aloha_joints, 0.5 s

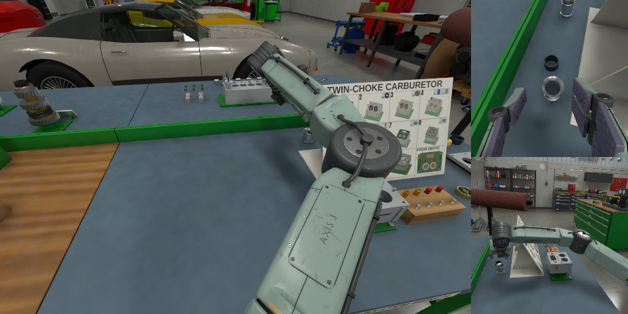R joints 59 108 -87 67 61 -98 -95, 814 -410 1004, 10 -68 -73, -99 -15 0, 58. Torso joints 587. Base. Head -15 39. Camera 239 -21 1327, 75 -19 -63, -25 -97 0
[1.024, 1.877, -1.517, 1.176, 1.072, -1.711, -1.661, 0.48, 0.587, 0.000, 0.000, 0.000, -0.254, 0.684]

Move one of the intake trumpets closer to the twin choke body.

[0.997, 1.788, -1.580, 1.052, 0.987, -1.647, -1.633, 0.48, 0.587, 0.000, 0.000, 0.000, -0.254, 0.684]
